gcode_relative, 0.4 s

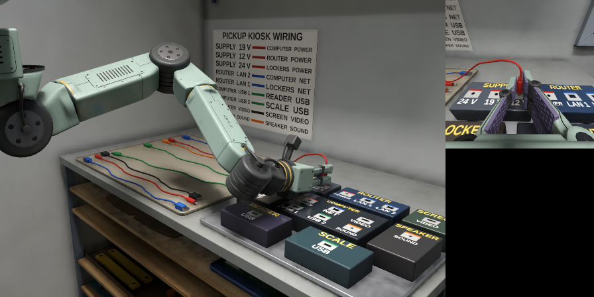R 772 -325 884, 98 0 -21, 1 -100 3, 10. Base. Camera 6 -833 1207, 64 71 -28, 74 -67 -1

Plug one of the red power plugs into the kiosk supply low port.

G91 G1 X0.9 Y0.1 Z-8.2 A0.1 B0.8 C-0.2 S1.0
